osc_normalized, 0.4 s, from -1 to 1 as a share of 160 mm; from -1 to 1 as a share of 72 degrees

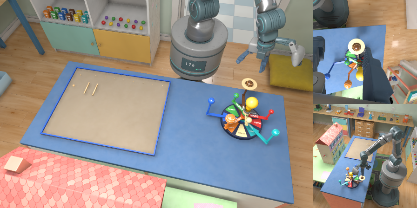R 369 300 245, -3 21 -98, 36 92 18, 90. Base. Camera 1154 13 1009, -54 -14 -83, -22 97 -1

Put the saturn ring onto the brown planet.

done
